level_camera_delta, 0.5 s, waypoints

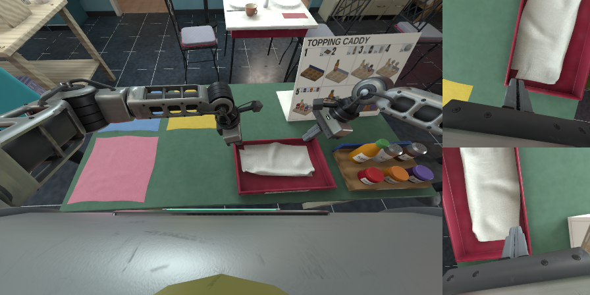R 309 452 282, -28 96 -4, -13 1 99, 0. L 62 455 270, 31 95 1, 4 0 -100, 3. Base. Head 0 62. Camera 530, 0 88 47, 100 0 0

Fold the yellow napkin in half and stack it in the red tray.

R419468546502508480545 L415480541499500524543 B500500500
